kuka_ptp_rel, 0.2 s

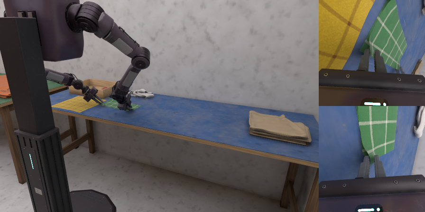R joints 48 29 -112 77 11 -48 11, 526 -120 26, 71 -1 -71, 71 -1 71, 11. L joints 14 18 -13 56 -48 -15 84, 540 145 26, 40 -58 -71, 37 -61 70, 11. Torso joints 907. Base. Camera -724 -881 576, 86 37 -35, 39 -92 0

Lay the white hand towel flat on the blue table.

R: PTP_REL {A1 0.37, A2 1.26, A3 -0.49, A4 2.92, A5 0.81, A6 -1.58, A7 -0.64}
L: PTP_REL {A1 -1.21, A2 1.02, A3 0.81, A4 2.27, A5 -1.02, A6 -0.32, A7 1.01}
